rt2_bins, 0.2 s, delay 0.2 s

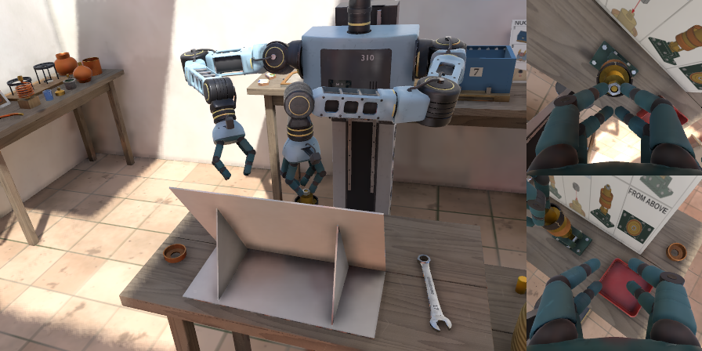R 449 -247 958, 47 33 -82, 58 -82 0, 36, tips 19 -26 131, 19 26 131, -19 26 131, -19 -26 131. L 464 -66 946, -1 0 -100, 62 -78 0, 14, tips 19 15 131, 19 -15 131, -19 -9 129, -19 9 129. Base. Camera 1336 197 1503, -80 -34 -50, -34 94 -9

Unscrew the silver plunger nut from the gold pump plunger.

0 128 128 128 128 128 128 173 128 128 128 128 128 128 128 128 128 128 128 128 134 128 128 129 128 214 255 128 128 128 128 128 128 128 128 128 128 128 128 128 128 128
